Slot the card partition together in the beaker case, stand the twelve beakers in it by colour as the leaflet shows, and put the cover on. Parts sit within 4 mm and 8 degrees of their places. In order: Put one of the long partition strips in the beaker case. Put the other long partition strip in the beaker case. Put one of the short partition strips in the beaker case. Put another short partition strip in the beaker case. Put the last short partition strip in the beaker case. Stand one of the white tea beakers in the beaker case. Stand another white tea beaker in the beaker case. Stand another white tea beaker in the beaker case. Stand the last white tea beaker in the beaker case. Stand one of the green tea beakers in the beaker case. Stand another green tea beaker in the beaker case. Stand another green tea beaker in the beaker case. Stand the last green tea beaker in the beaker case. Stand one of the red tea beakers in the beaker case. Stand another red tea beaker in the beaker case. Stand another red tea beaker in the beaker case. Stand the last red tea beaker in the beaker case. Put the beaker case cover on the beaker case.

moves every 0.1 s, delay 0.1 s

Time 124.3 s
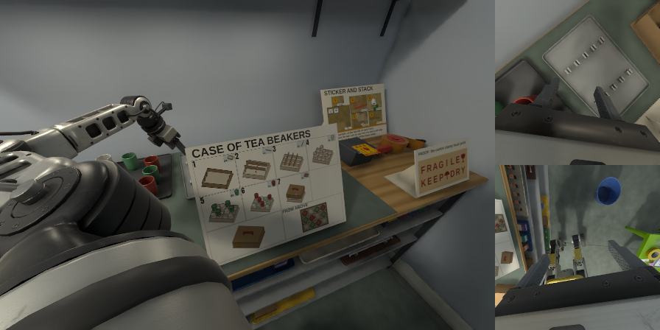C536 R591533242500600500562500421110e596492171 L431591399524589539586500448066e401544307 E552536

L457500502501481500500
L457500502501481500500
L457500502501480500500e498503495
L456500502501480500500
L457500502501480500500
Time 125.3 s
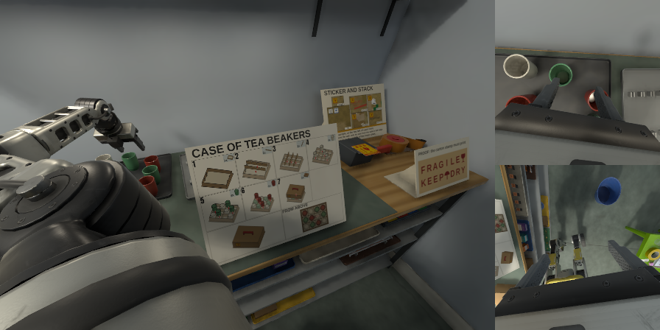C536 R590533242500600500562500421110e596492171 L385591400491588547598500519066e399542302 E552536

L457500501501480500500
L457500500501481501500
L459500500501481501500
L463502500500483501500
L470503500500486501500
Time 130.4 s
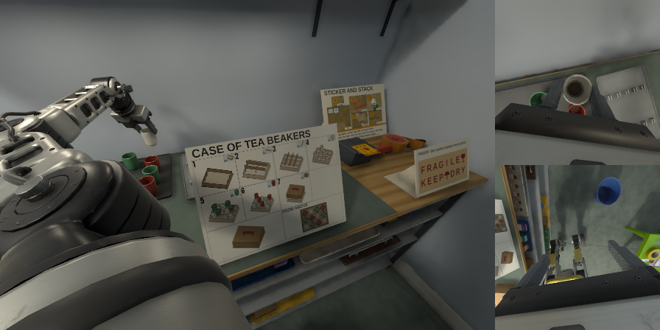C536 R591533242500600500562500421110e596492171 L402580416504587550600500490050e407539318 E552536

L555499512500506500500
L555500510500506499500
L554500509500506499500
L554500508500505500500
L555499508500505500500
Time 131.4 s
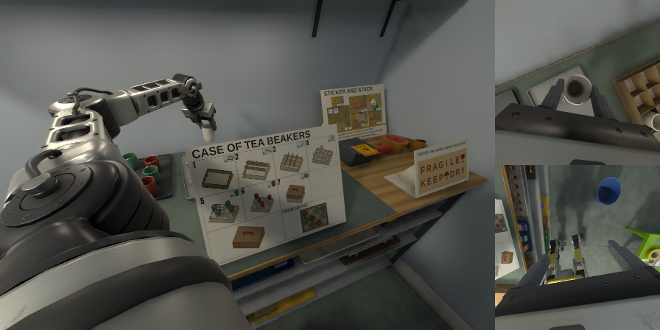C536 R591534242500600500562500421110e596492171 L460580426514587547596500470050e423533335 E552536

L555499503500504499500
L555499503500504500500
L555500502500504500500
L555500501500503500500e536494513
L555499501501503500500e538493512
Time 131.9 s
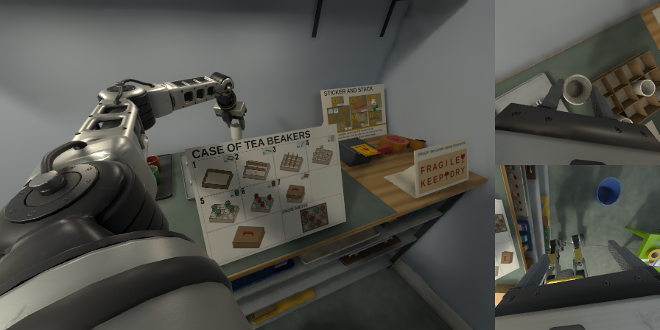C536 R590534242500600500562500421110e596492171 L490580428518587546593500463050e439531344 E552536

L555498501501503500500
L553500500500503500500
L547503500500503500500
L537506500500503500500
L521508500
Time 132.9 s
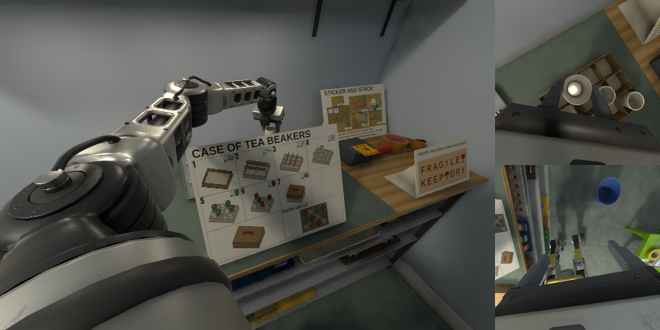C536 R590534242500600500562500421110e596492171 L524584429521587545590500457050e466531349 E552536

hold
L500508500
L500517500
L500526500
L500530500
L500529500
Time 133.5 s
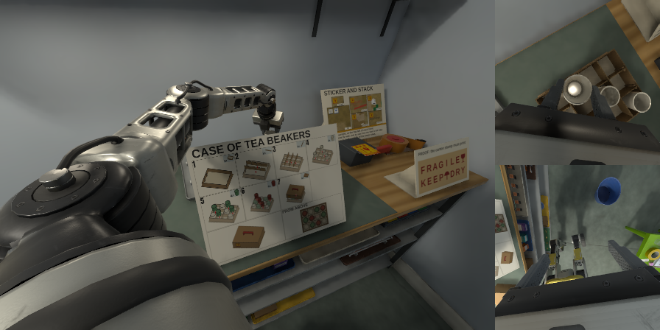C536 R591534242500600500562500421110e596492171 L524590429521587545590500457050e467533349 E552536

L499523500
L499516500
L500511500
L501505500
L500502499
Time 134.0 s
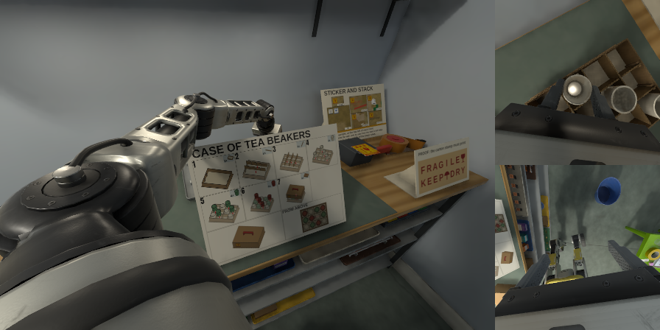C536 R591534242500600500562500421110e596492171 L524602429521587545590500457050e469538349 E552536

hold
L500501499500500500500
hold
L500501500
hold
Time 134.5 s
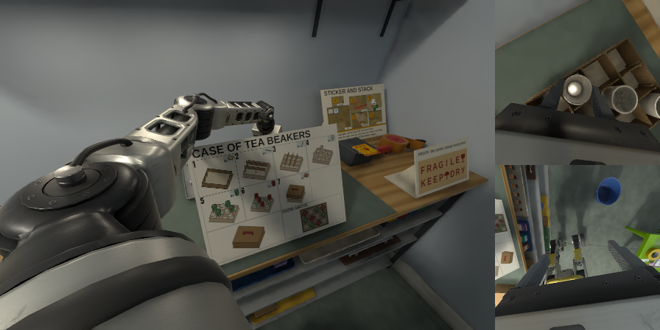C536 R591534242500600500562500421110e596492171 L524602429521586546590500457050e468538349 E552536

L500501500500500500516
hold
hold
hold
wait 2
L500491500
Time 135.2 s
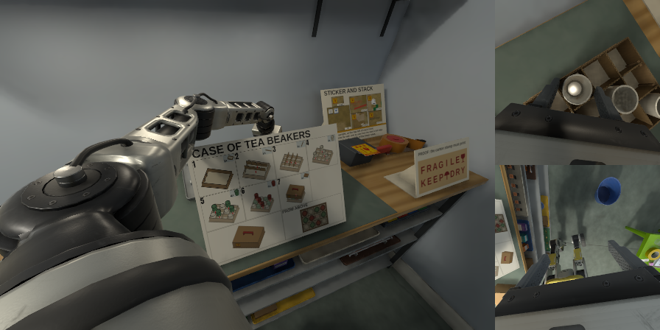C536 R591534242500600500562500421110e596492171 L524602429521587545590500457066e468538349 E552536

L498482500
L486474498499496500500
L472472496499492500500
L457481494499488500500
L448493493499485500500
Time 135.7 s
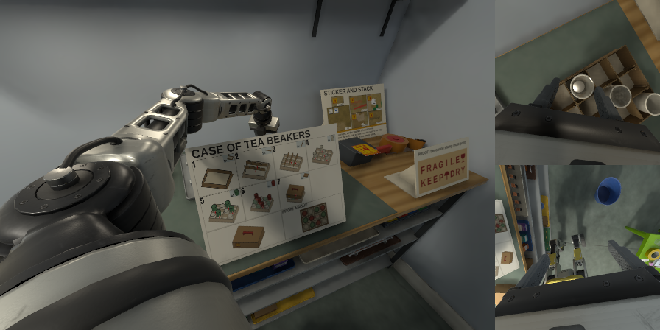C536 R590534242500600500562500421110e596492171 L518593428519587546593500462066e461534349 E552536

L443500492499484501500
L443501492498484501500
L443501492498483500500
L443501491499483500500
L443500491499484500500
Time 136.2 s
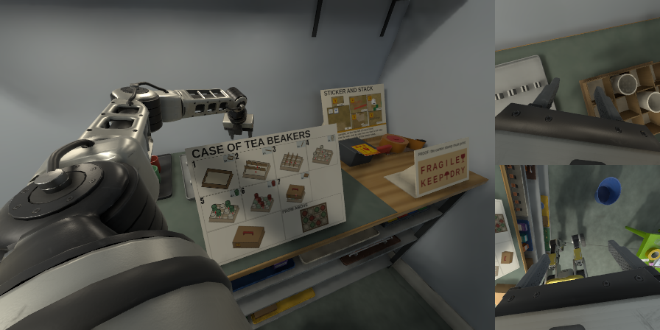C536 R591534242500600500562500421110e596492171 L489591424505588547600500491066e439532344 E552536

L444500491499484500500
L444501491498484500500
L443501491498484500500
L443500491499484500500e477505483
Re500502500 L443500491499483500500e478507483
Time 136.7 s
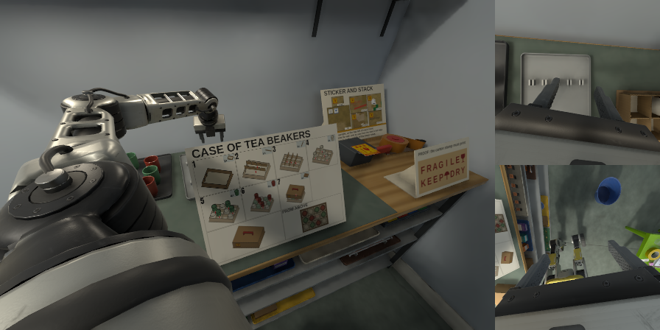C536 R591534242500600500562500421110e596492171 L458591419491589545598499521066e423534335 E552536

L444500491499483500500e481506483
L444500491499484500500e483504484
L443501490498484500500e485505484
L444500490498484500500
L444501490499484500500
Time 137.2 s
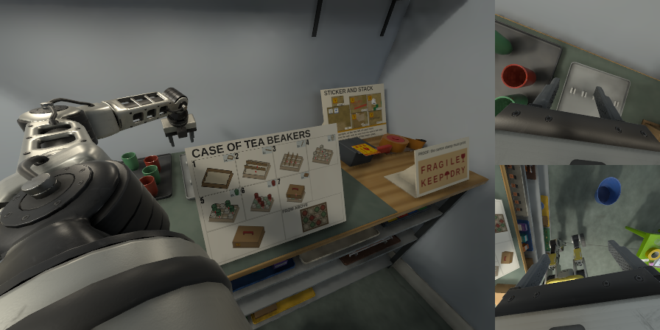C536 R590533242500600500562500421110e596492172 L428591413479590538587500549066e413536326 E552536

L444500490500484500500
L444500490499483499500
L444500491499483499500e496502494
L445500491499484500500e498502496
L447500490499485500500e500501499
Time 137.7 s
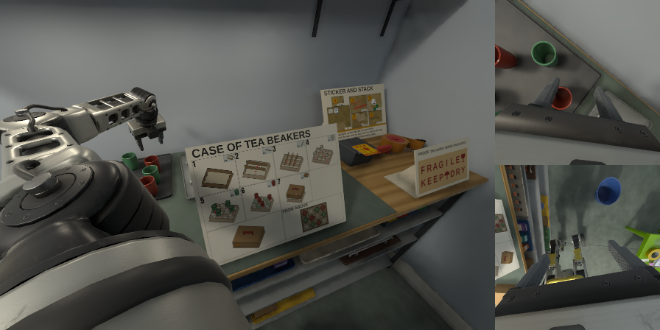C536 R591533242500600500562500421110e596492171 L398591408470591529568500573066e408537320 E552536

L454502491499486499500e503500502
L463504493500489500500e504502506
L478507497500493500500e504500503
L491509499e503500504
L498507500
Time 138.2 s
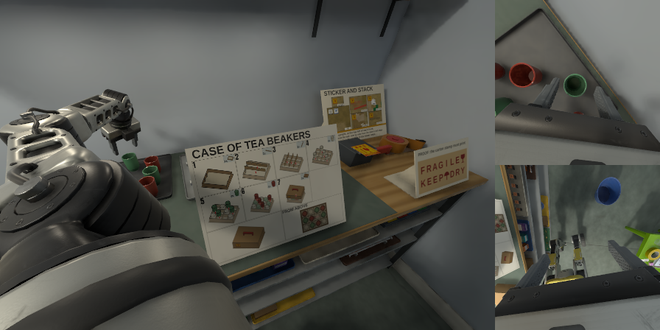C536 R591533242500600500562500421110e596492171 L377593404466592521551500586066e410538322 E552536

hold
hold
hold
L500505500
L500510500
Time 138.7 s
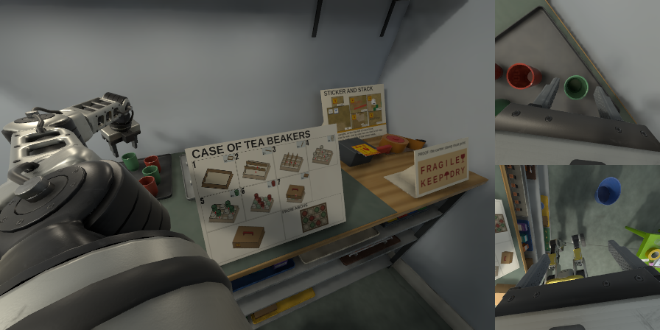C536 R590534242500600500562500421110e596492171 L376595404465592520550500586066e410538322 E552536

L500515500
L500517500
L500515500
L500509500
L500504500
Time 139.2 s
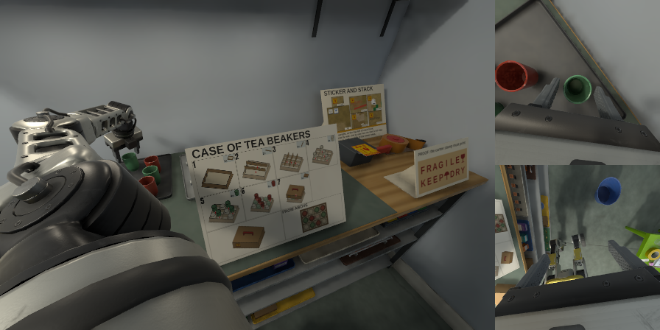C536 R591534242500600500562500421110e596492171 L376602404465592520550500586066e411539323 E552536

L500501500500500501500
hold
hold
L500500500500500500482
hold
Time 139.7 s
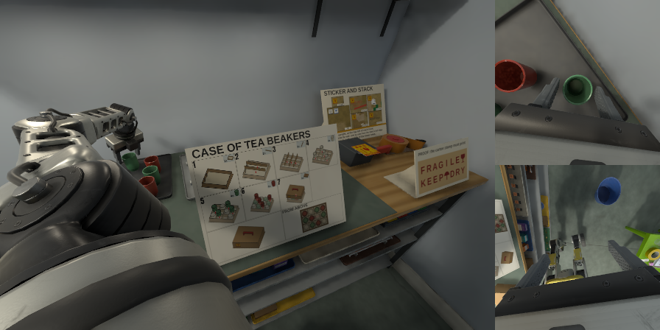C536 R591534242500600500562500421110e596492171 L376603404464591520550500586066e411539323 E552536

hold
L500500500500500500495
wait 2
L500492500
L500481500
L500465500
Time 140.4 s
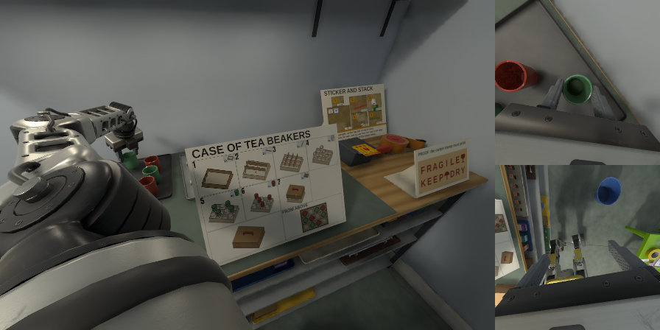C536 R591534242500600500562500421110e596492171 L376601404464591520550500586051e411539323 E552536

L502454500500501500500e495495494
L513455500500504500500e494496493
L526463501500508500500e494498492
L541479502500513500500e494501493
L552493503500516500500
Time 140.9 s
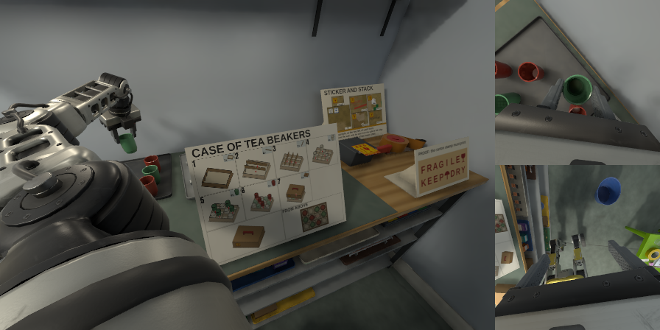C536 R590533242500600500562500421110e596492172 L384580404467591524558500582051e408536320 E552536

L557500503500518500500
L558501502500518500500
L559500502500518499500
L558500502499518499500
L558500503499518499500e507502508
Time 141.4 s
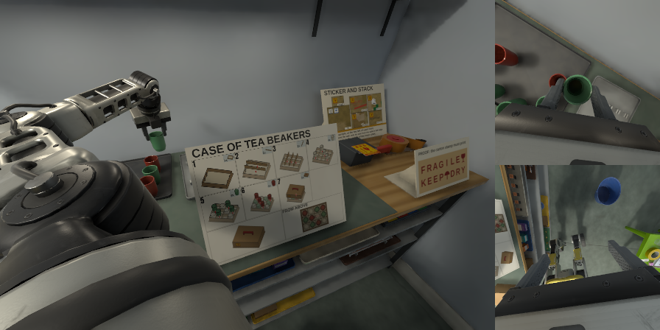C536 R591533242500600500562500421110e596492172 L414579406476591533581500559051e407536318 E552536

L558500503500518500500
L558500502500518500500
L558500501500518500500
L558500502500518499500
L558500502500517500500
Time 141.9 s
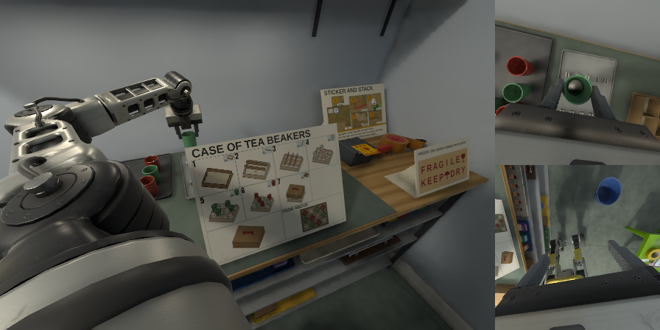C536 R591533242500600500562500421110e596492172 L445579407488591539596500529051e412535324 E552536

L558500501500517500500
L558499501500518499500
L557499501500518499500
L558500502500518500500
L558500502500518500500
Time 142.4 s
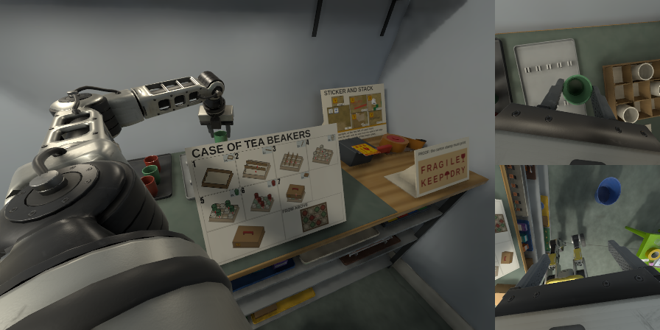C536 R591533242500600500562500421110e596492171 L476579408501591541600500497051e422533334 E552536

L558500501500518500500
L556499500500517500500e531494516
L555499500500517499500e533494514
L549502500500515499500e530494511
L539505501501512500500e526498509
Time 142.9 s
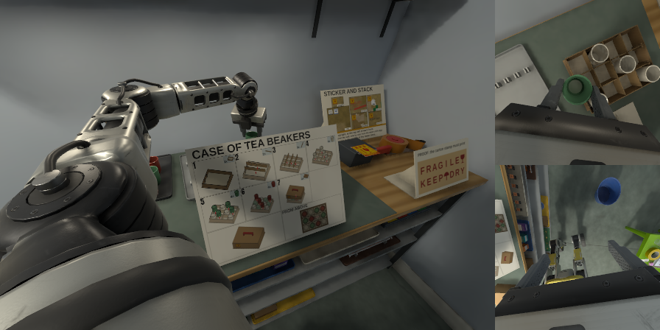C536 R591534242500600500562500421110e596492171 L506580408514592538594500466051e439531344 E552536

L523507500501507500500
L509510500500503500500
L501507500
hold
hold
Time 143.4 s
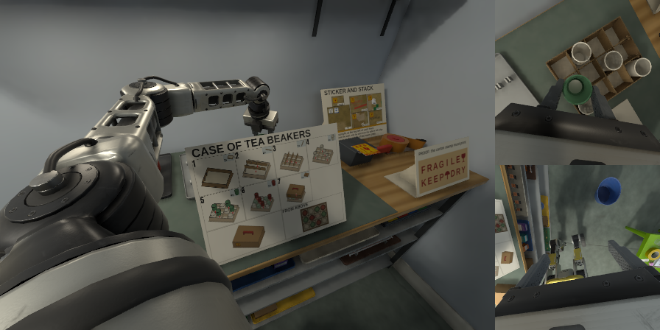C536 R591533242500600500562500421110e596492171 L514583408517591537590500457051e446530346 E552536

hold
hold
L500508500
L500518501
L500527501
L500531500
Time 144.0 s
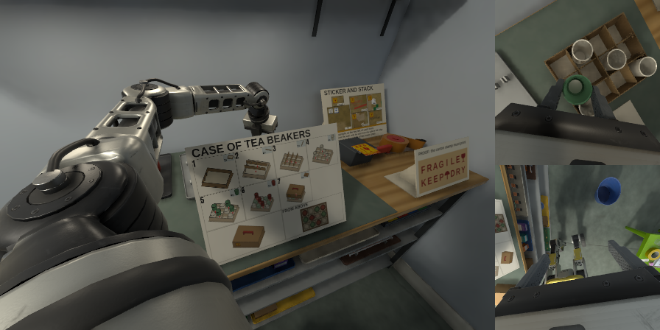C536 R590533242500600500562500421110e596492172 L514588409517591537590500457051e446531346 E552536

L500529499
L500523500
L500517500
L500511500
L500506499
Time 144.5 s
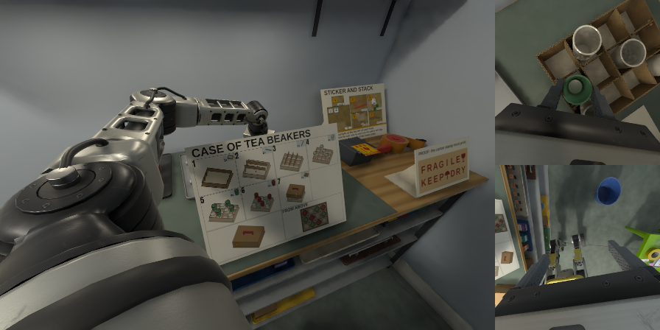C536 R590533242500600500562500421110e596492171 L514601409517591537590500457051e448535347 E552536

hold
hold
hold
L500500500500500500515
hold
hold
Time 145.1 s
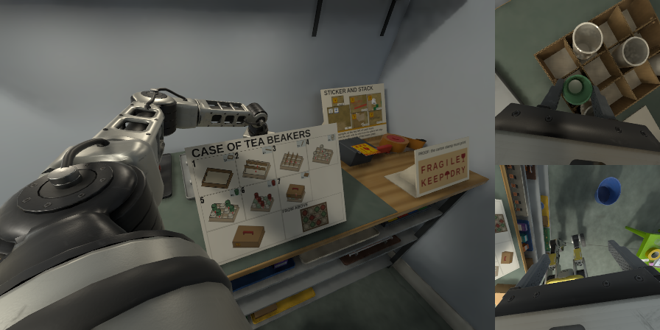C536 R591533242500600500562500421110e596492172 L514602408517591537590500457056e448535347 E552536

hold
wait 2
L500491500
L498482500500501500500
L487474495499505500500
L473473489499509501500
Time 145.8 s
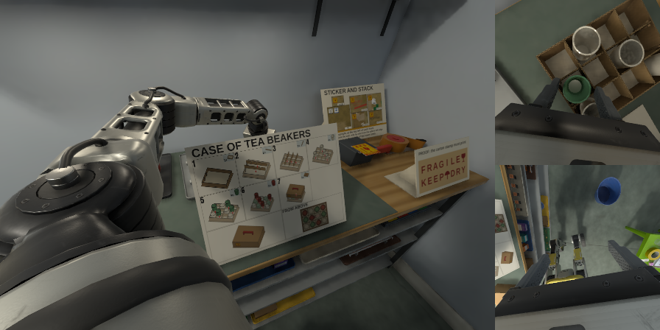C536 R591533242500600500562500421110e596492171 L514598408518591537590500457066e447534346 E552536

L460481484499513501500
L452494481498517501500
L449500480497518501500
L448501479498518502500
L448501479498518502500
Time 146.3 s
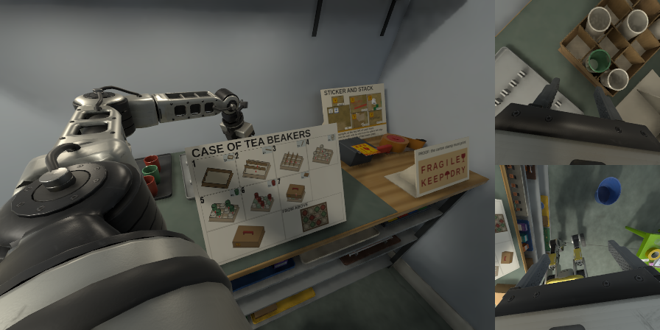C536 R591533242500600500562500421110e596492171 L493591400524593529577500436066e426533337 E552536

L448501479498519502500
L448501479498519502500e470504468
L448500479498518502500e474508469
L447500479498518502500
L447501479499519502500
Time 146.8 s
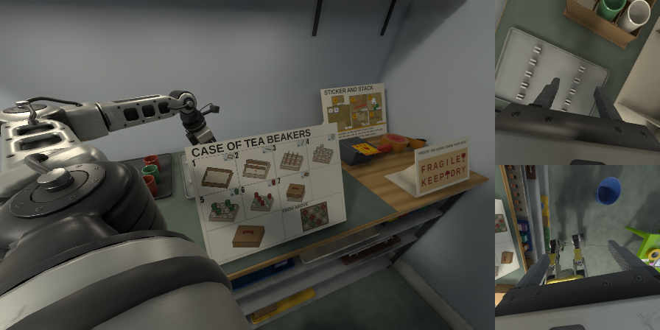C536 R591533242500600500562500421110e596492172 L465591389529594517551500414066e408535320 E552536

L447501479499519503500
L447500479499518503500e486502475
L447500479499518502500e488503476
L447501479500519502500e490504478
L447501480500519503500e492500481
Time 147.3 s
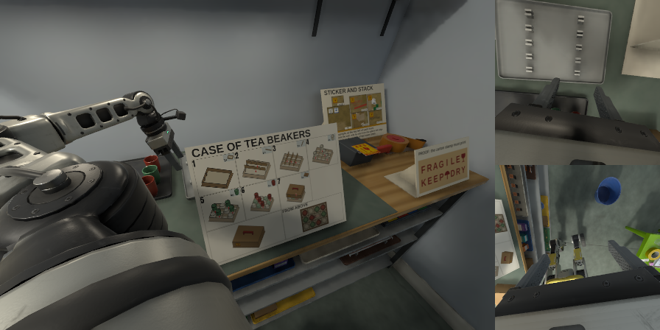C536 R591533242500600500562500421110e596492172 L437591377529595506520500402066e399536305 E552536

L447500480500518503500e493498482
L447500479500518503500e494499483
L447500479500519503500e496500488
L446500480500519503500
L446501480500518502500
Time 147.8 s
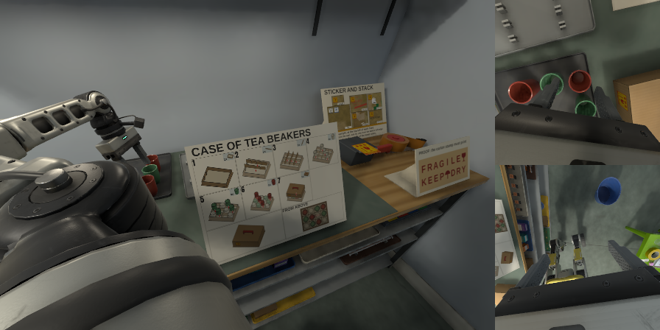C536 R590533242500600500562500421110e596492172 L409591366525597497486500401066e396537295 E552536

L447501480500518502500
L449500481501518503500e499499495
L454502483501516503500
L463504486501513502500
L478508492500508501500
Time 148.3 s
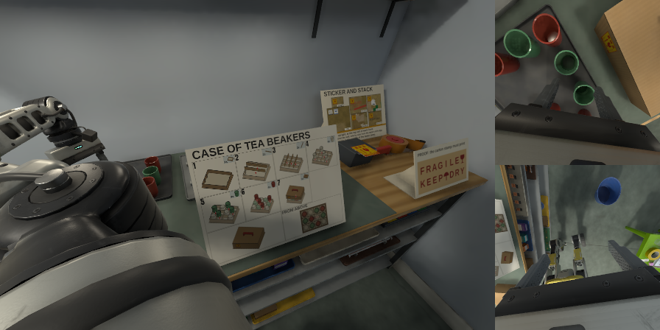C536 R590534242500600500562500421110e596492171 L382593355520598491456500410066e395536293 E552536

L491510498500504501500
L499507501
L500502500
hold
hold
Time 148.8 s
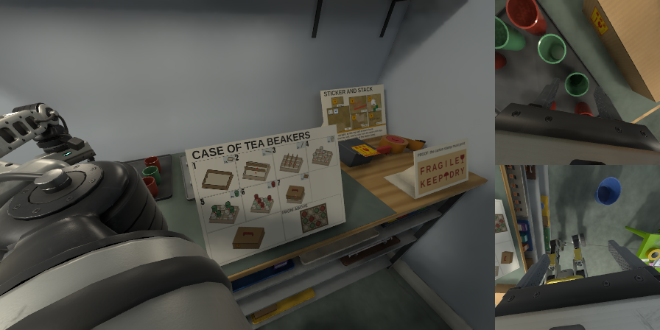C536 R591534242500600500562500421110e596492171 L376596353518598489449500414066e395537293 E552536

L500505500
L500511500
L500516500
L501518500
L500515500
